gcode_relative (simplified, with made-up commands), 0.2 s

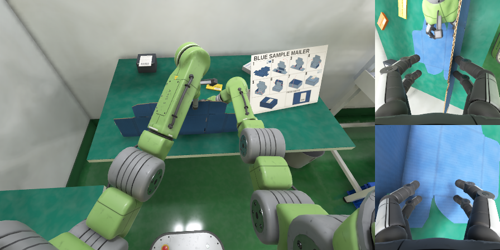R 668 -103 38, 15 52 -84, 96 13 25, 70, tips 18 -43 147, 18 43 147, -18 43 146, -18 -43 147. L 612 -39 230, 41 0 -91, -91 -1 -41, 68, tips 18 41 146, 18 -43 146, -18 -43 146, -18 43 147. Base. Camera 105 -5 720, 60 -3 -80, -5 -100 0

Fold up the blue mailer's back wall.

T2 G91 G1 X-31.0 Y-0.1 Z-5.3 A0.0 B0.0 C0.0 S67.6
